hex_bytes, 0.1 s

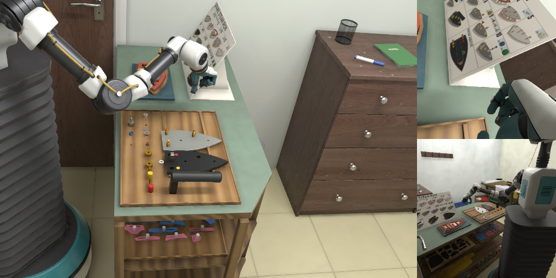R 76 853 1384, 0 100 0, 46 0 89, 15, tips 17 26 106, 17 68 108, 6 44 74, -10 41 66, -21 39 59. Base. Camera 979, 8 61 79, 99 -13 0

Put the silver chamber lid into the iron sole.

802805802800800800D77800800800800800800800800800800800800800800800815861752
